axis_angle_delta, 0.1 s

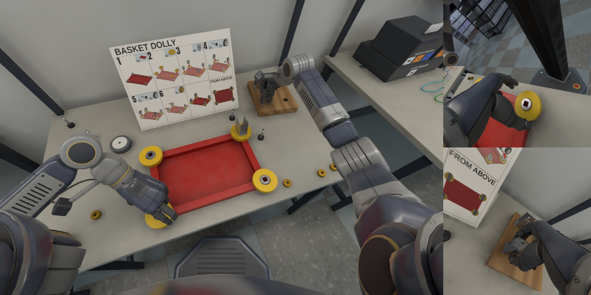R 697 -184 67, 0 0 -100, 98 18 0, 28, tips 15 25 124, 24 68 125, 6 69 125, -9 41 57, -21 41 52. L 231 182 80, -1 0 -100, 44 90 0, 89, tips 15 5 124, 24 -99 126, 7 -99 126, -10 -40 66, -21 -39 59. Base. Head 0 57. Camera 103 1 598, 54 0 -84, 0 -100 0

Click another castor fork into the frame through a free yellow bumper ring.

right position: -0.1 0.2 1.8; rotation: -0.01 -0.50 0.86 0.9; gripper: 1.3; thumb: 0.1 1.6 -0.4; index: -0.1 -0.9 -0.2; middle: 0.0 -0.8 -0.3; ring: -0.1 0.1 -0.1; little: 0.0 0.1 -0.1
left position: 0.0 0.0 0.0; gripper: 8.9; thumb: 0.0 0.0 0.0; index: 0.0 0.0 0.0; middle: 0.0 0.0 0.0; ring: 0.0 0.0 0.0; little: 0.0 0.0 0.0
base: 0.0 0.0 0.0
